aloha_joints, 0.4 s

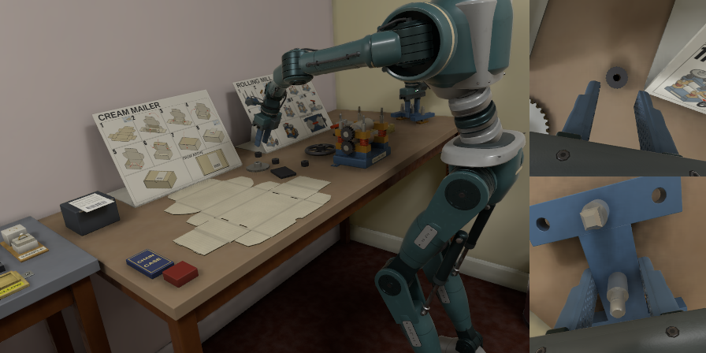R joints 91 76 -121 74 -80 61 15, 403 -562 32, -1 0 -100, 33 94 0, 41. L joints 83 14 -109 52 -103 53 -128, 674 138 63, 41 3 -91, 8 -100 0, 36. Torso joints 420. Base. Camera -399 1211 471, 67 -66 -34, -73 -68 -10
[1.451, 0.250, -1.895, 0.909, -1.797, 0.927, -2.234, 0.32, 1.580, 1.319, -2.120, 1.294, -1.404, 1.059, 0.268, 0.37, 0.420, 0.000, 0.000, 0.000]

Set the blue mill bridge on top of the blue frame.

[1.454, 0.260, -1.896, 0.924, -1.800, 0.925, -2.228, 0.32, 1.642, 1.365, -2.096, 1.363, -1.455, 1.133, 0.297, 0.28, 0.420, 0.000, 0.000, 0.000]
